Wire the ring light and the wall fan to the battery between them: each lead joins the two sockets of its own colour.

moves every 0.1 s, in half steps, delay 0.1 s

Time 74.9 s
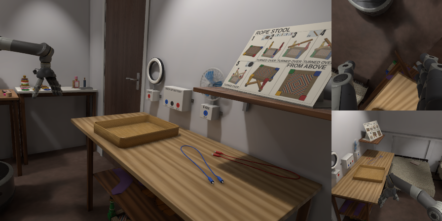C513 R307570618500600500536500593152t500408676i530590678m500590678r470590678e208501613

hold
Ri500503499r500503499
Ri500513494r500513494
Ri500520490r500520490
Ri500528482r500528482
Ri500522485r500522485
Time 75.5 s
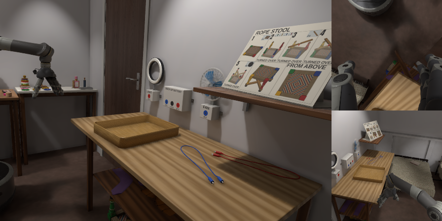C513 R307570618500600500536500593152t500408676i530605671m500590678r470605671e208501613

Ri500515489r500515489
Ri500507494r500507494
hold
Rt500501500i500501499m500499500r500501499
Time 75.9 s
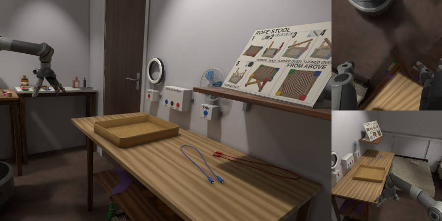C513 R307570618500600500536500593152t500407676i530623659m500590678r470623659e208501613

Rt500509500m500491500
Rt500512500m500488500
R500498500t500511500m500489500
Rt500509499m500490499
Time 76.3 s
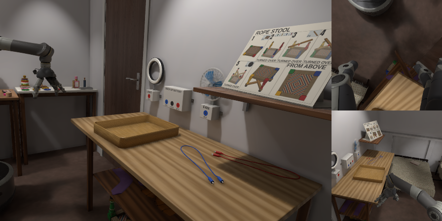C513 R307570618500600500536500593140t500417677i530622659m500580679r470622659e208501613

Rt500508499m500489499
Rt500507500m500489500
Rt500507500m500488500
Rt500507500m500488500
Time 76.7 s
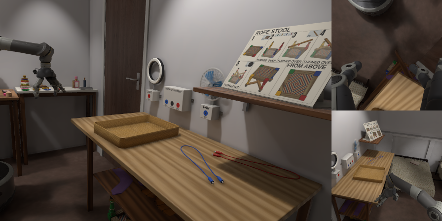C513 R307569618500600500536500593118t500426676i530623659m500567678r470623659e208501613

Rt500508500m500488500
Rt500508500m500488500
Rt500508500m500488499
Rt500509499m500488494
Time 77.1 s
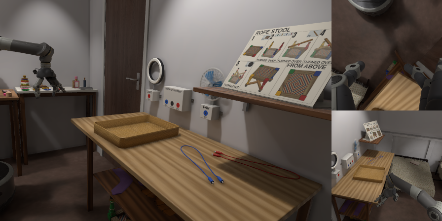C513 R307569618500600500536500593093t500435676i530623659m500551678r470623659e208501613

Rt500509500m500488489
Rt500510500m500487484
Rt500510500m500489488
Rt500510499m500490493
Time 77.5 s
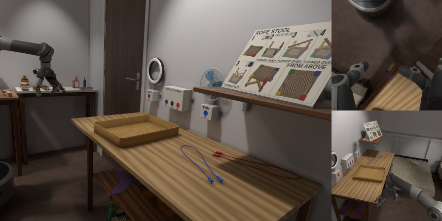C513 R307569618500600500536500593069t500443676i530623659m500536665r470623659e208501613

Rt500511493m500490498
Rt500512488m500494499
Rt500512484m500494499
Rt500512487m500495499
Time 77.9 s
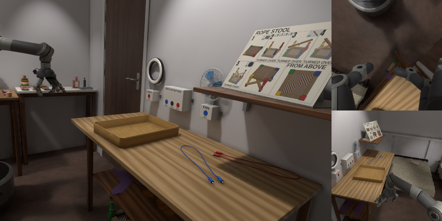C513 R307569618500600500536500593045t500458668i530623659m500526660r470623659e208501613

Rt500509492m500496500
Rt500507497
Rt500506500
Rt500505501
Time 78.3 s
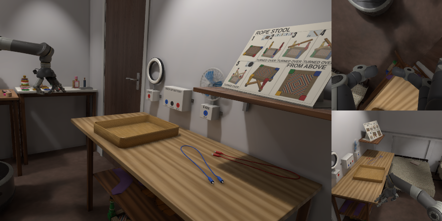C513 R307569618500600500536500593030t500469657i530623659m500522660r470623659e208501613

Rt500502501
Rt500504499i500501499m500494498r500501499
Rt500504500i500502498m500500499r500502498
Rt500504499i500501499m500495498r500501499
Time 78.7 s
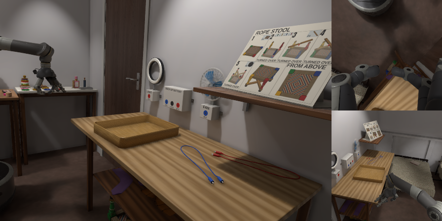C513 R307569618500600500536500593023t500473658i530622659m500519659r470622659e208501613

Rt500503500i500503497m500503501r500503497
hold
Ri500504496r500504496
hold
hold
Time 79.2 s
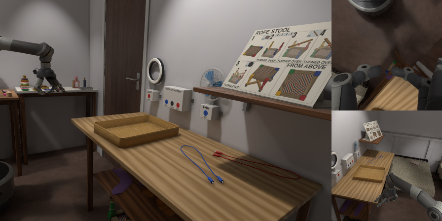C513 R307569618500600500536500593022t500476658i530622660m500521660r470622660e208501613

B502500499
B507500497
B514500494
B520500491
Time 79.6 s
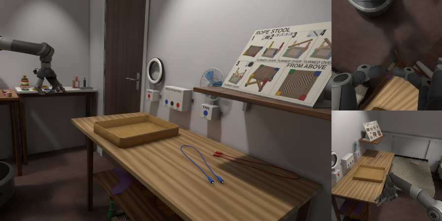C513 R309569616500600500537500593022t500476658i530622660m500521660r470622660e209501613

B527500489
B533500486
R502502499 B540499483
B545499480
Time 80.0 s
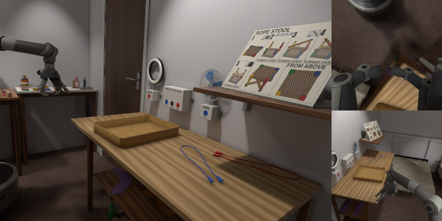C513 R320569606500600500540500592022t500476658i530622660m500521660r470622660e219501607

B550499480
B555499478
R501500497 B559499476
B563498474
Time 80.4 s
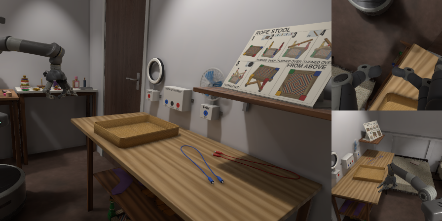C513 R340570586500600500546500589022t500476658i530622660m500521660r470622660e238501594

B566498472
B568498473
B570498473
B571498471
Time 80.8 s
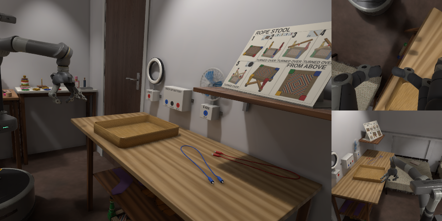C513 R363570557500600500554500584022t500476658i530622660m500521660r470622660e262501575

B571498471
B571498471
B571498471
B570498471
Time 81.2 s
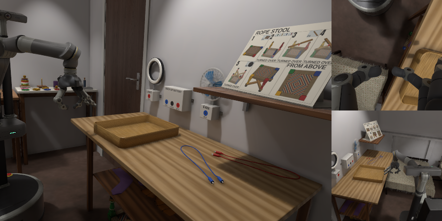C513 R387570521500600500562500578022t500476658i530622660m500521660r470622660e292501546

B567498473
B564498474
B561498475
B557499477
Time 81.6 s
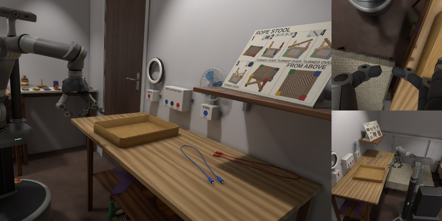C513 R403570494500600500568500574022t500476658i530622660m500521660r470622660e307501529

B553499480
B548499480
B542499482
R499498503 B537499485
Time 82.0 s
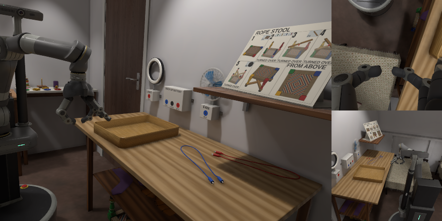C513 R415570469500600500572500569022t500476658i530622660m500521660r470622660e322501509

B531499488
B524499491
B517500494
B511500496
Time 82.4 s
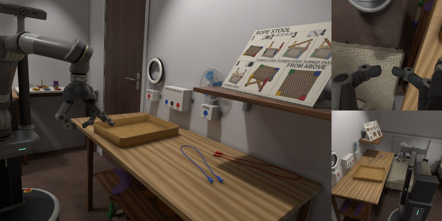C513 R421570454500600500575500566022t500476658i530622660m500521660r470622660e331501495

hold
B504500503
B510500514
B518500526
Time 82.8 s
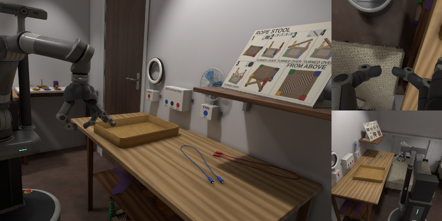C513 R423569454500600500574500567022t500476658i530622660m500521660r470622660e332501494

R503502501 B525500538
B532501548
B538502558
R501502502 B543502565
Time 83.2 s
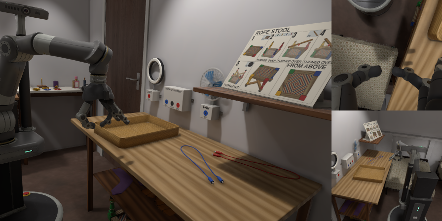C513 R439569462500600500566500575022t500476658i530622660m500521660r470622660e343501492

B547503570
B550503575
R501500502 B552504578
B554504580
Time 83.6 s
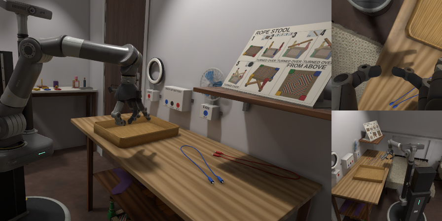C513 R465570483500600500549500587022t500476658i530622660m500521660r470622660e364501491

B554504580
B553504578
B550504575
B547504569
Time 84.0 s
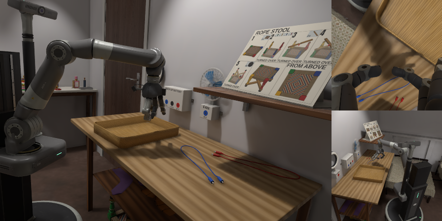C513 R490570516500600500523500597022t500476658i530622660m500521660r470622660e393501497

B543503562
B539503553
B532502545
R499500498 B526502536
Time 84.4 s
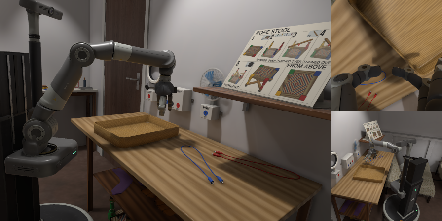C513 R501570538500600500508500600022t500476658i530622660m500521660r470622660e406501503

B519502526
R501498497 B511501515
R501498497
hold
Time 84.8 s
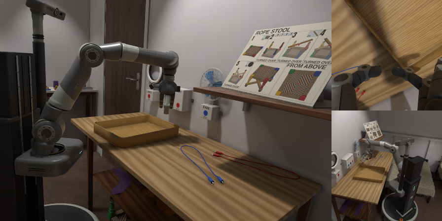C513 R505570547500600500501500600022t500476658i530622660m500522660r470622660e414501508

hold
hold
hold
R502500489501502497500 B500500500
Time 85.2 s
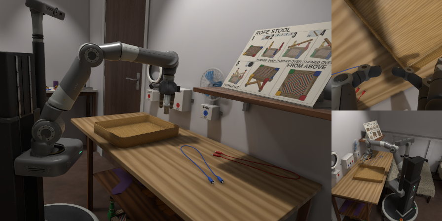C513 R505570547500600500501500600022t500476658i530622660m500522660r470622660e414501508

R506502477501506494500
R509500456503510493500
R513502441503514491500
R523506427503518486500
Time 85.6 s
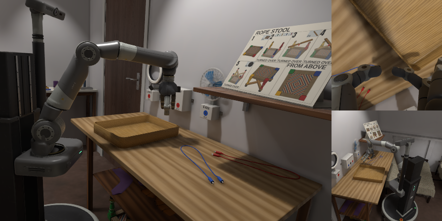C513 R507570540504600501507499600022t500476658i530622660m500522660r470622660e412499506

R534510422502520482500
R549512429502522482500
R560514438501522483500
R571520448499522481500
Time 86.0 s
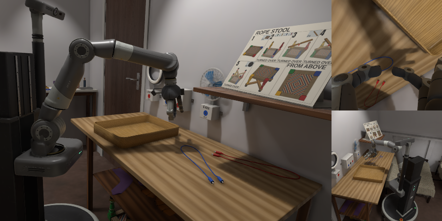C513 R516572524517599501522495597022t500476658i530622660m500522660r470622660e408497501

R578522455499522481500
R584522463498522482500
R588526473499520484500
R588526484497518485500
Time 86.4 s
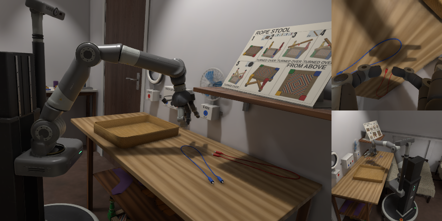C513 R534577515528596497537492592022t500476658i530622660m500522660r470622660e415500501

R591526492497516485500
R592528497498514487500
R589532496497514488500
R578540491498512489500
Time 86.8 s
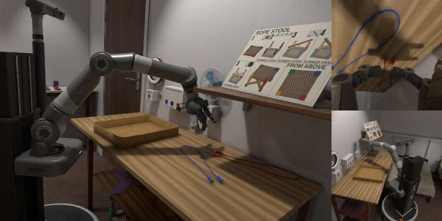C513 R554583512536593492548489587022t500476658i530622660m500522660r470622660e429509503

R567548484499508491500
R551552476498504494500
R537550476
R521536481
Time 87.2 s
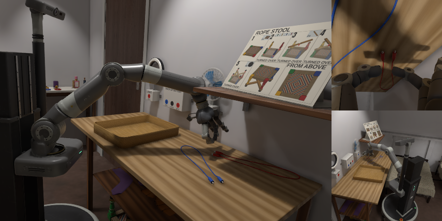C513 R567593508539591488552488584022t500476658i530622660m500522660r470622660e441520505

R511522488
R506510494
hold
hold
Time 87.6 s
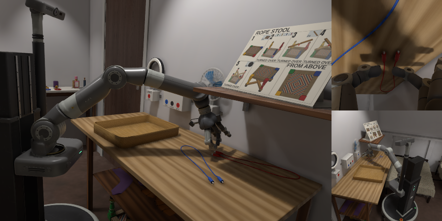C513 R569598506540591488552488585022t500476658i530622660m500522660r470622660e444523504

R498500501
R500502500
R502508499499498498500
R504518495
R507530493501496497500
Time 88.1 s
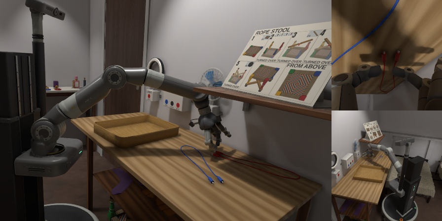C513 R569599506541591488551488585022t500476658i530622660m500522660r470622660e444523504

R508538494501496497500
R505534497499498498500
R502526499
R499516498
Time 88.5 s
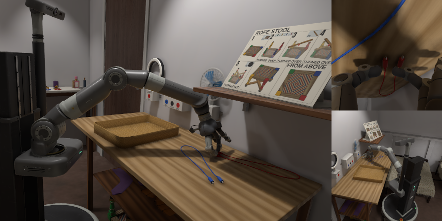C513 R571606505542590489549488586022t500476658i530622660m500522660r470622660e445524503

R500510500
R500504500
hold
hold
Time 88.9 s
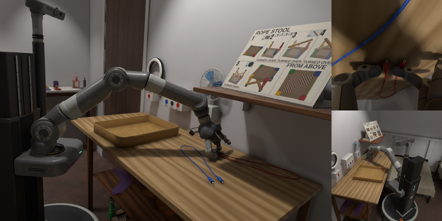C513 R571608505542590489549488586022t500476658i530622660m500522660r470622660e446525503

hold
R500502500
hold
R500502500
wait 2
R502502499t500505500i500503497m500495500r500503497
R503500498
Rm500495500
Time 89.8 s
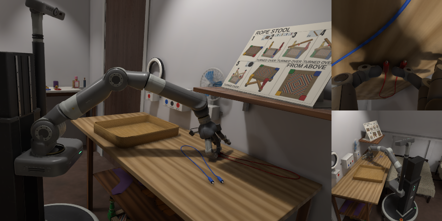C513 R571609504542590489549488586018t500478657i530621660m500520660r470621660e446525503

Rt500503501m500495500
Rt500503501m500495500
R502500499t500503500m500495500
Rt500504500m500495500
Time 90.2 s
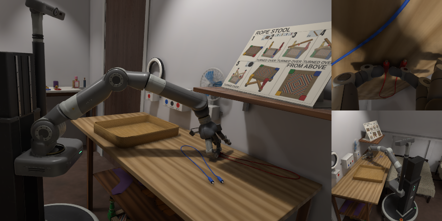C513 R571608504542590489549488586008t500482658i530621660m500514660r470621660e446525503

R500500500t500501500m500498500
R498494501t500502498i500502498m500495497r500502498
R499488503t500503498i500501499m500494497r500501499
R498478504t500504498i500501499m500494497r500501499
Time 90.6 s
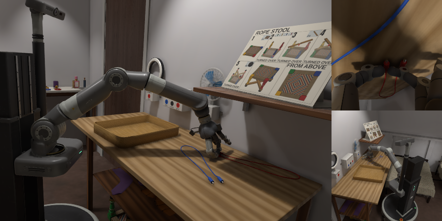C513 R571608504542590489549488586005t500483658i530620661m500512660r470620661e446525503

R496468505i500500499m500493497r500500499
R491454511500498500500t500505497i500499501m500492496r500499501
R486446519i500498501r500498501
R475440524t500506497i500499501m500491495r500499501
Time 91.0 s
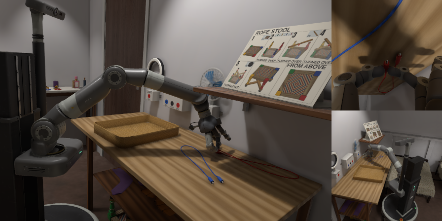C513 R570600506542590489549488587005t500483658i530616664m500512660r470616664e444523503

R465444523i500498501m500490494r500498501
R450456514500496500500t500507496i500495503m500489494r500495503
R436474504500492500500
R420492488500490500500t500508496i500493505m500487493r500493505
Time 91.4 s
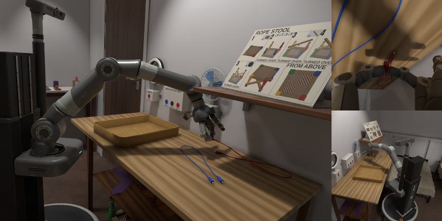C513 R561589510543590490546487588005t500483658i530612667m500512660r470612667e436515504

R411508475501490502500t500508495i500492505r500492505
R407518468499488503500t500509495m500486492
R407522468499486503500i500498501m500485491r500498501
R407522468501488502500t500510495i500499500r500499500
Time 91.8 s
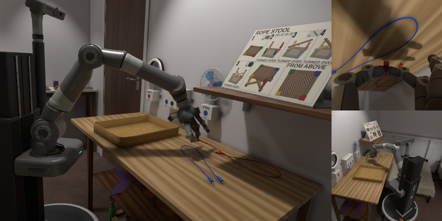C513 R541591505544590494538488592005t500483658i530605672m500512661r470605672e419502499

R406520467501488502500t500510494i500501499m500484490r500501499
R406520467499486503500t500511494i500501499m500483490r500501499
R407522468499486503500t500511493i500502499m500483489r500502499
R407522468501488502500t500512493m500482489
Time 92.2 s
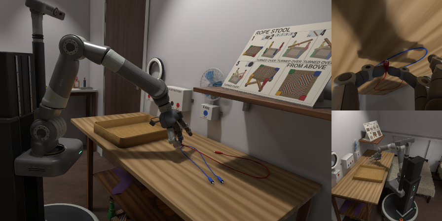C513 R521596498544590498529488595005t500484659i530605671m500512661r470605671e402495495

R407520468501488502500
R410522469499488503500t500513492i500499500m500481487r500499500
R413528471499490503500
R425532478500492500500i500498501m500479486r500498501
